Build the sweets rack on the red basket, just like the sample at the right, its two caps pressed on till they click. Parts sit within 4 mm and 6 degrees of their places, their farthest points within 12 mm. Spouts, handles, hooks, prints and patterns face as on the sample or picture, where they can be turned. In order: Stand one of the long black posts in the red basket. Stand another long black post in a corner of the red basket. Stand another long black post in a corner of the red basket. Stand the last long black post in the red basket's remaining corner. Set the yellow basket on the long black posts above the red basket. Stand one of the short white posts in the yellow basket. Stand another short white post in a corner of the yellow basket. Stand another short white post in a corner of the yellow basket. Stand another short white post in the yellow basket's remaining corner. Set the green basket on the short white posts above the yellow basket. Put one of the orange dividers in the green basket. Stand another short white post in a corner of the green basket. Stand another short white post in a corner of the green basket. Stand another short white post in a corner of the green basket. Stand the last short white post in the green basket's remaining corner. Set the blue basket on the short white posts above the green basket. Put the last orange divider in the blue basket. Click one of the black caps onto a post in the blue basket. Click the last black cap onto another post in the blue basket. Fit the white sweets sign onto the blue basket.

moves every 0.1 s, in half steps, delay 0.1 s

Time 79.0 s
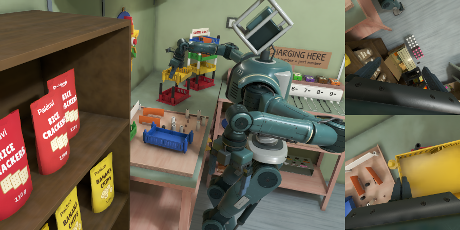C525 R506638689474596512545501590002e595594692 L547636428500600500563500422110e621594437

R518524584502518500500
R511534559502512500500
R506538531
R502530512
R500516502
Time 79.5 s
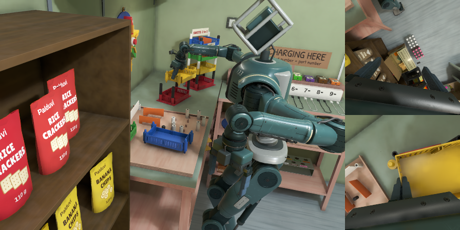C525 R509646703475596515553500585002e598596693 L547636428500600500563500422110e621594437

hold
R500500498
hold
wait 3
R487500508
R472500515
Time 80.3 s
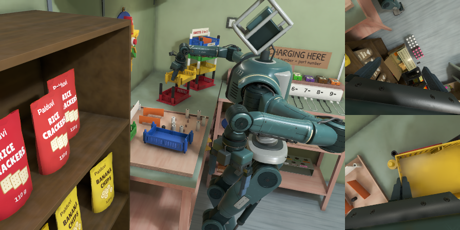C525 R509647703475596515553500585002e598596693 L547636428500600500563500422110e621594437

R463502521502500500500
R465504521
R475506517
R485506509
hold
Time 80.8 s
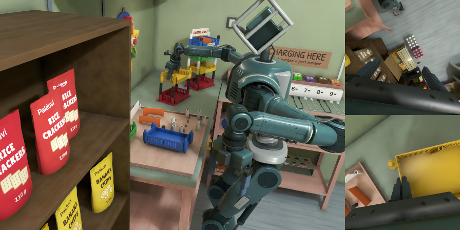C525 R501648708475596516553500585002e589597691 L547636428500600500563500422110e621594437

R498500502
hold
hold
R502506500
R500512500
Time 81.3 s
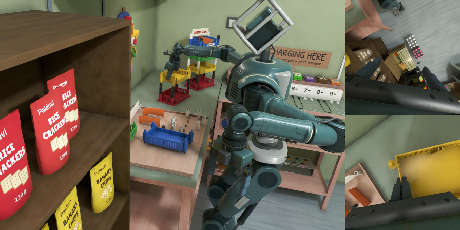C525 R500648708475595516553500585002e589597691 L547636428500600500563500422110e621594437

R498510500
hold
R498500498
R499500496
R501500496
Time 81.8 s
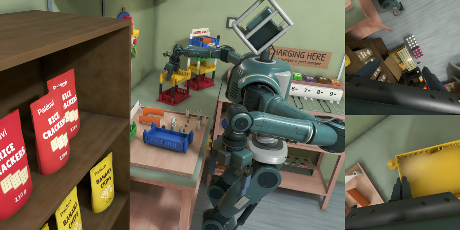C525 R500650708475596516553499585002e588598691 L547636428500600500563500422110e621594437

R504500497
R504500499
R505500503
R503500506
R501500506
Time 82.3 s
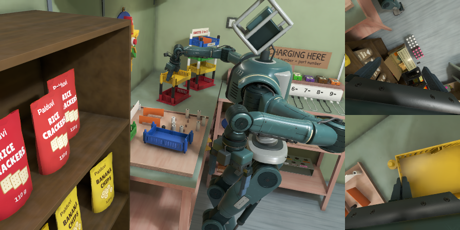C525 R501650708475595516553500585002e589598691 L547636428500600500563500422110e621594437

R499502504
R496500503
R496500501
R496500499
R499500496
